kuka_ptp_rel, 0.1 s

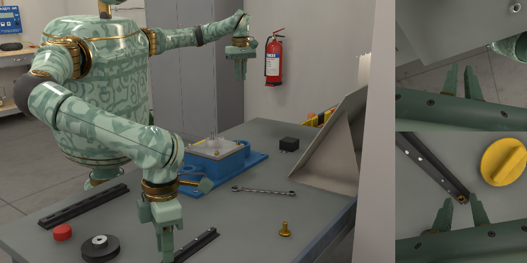R joints 89 65 -100 65 -111 86 -65, 496 -540 38, -1 0 -100, 64 -77 0, 30. L joints 93 72 -73 114 140 -128 34, 419 361 212, 0 0 -100, -80 -59 0, 13. Torso joints 330. Base. Camera 799 -1126 491, -34 89 -31, 94 35 -4

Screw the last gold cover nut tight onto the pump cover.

R: PTP_REL {A1 -0.46, A2 -0.26, A3 0.09, A4 -0.45, A5 0.24, A6 -0.44, A7 -0.03}
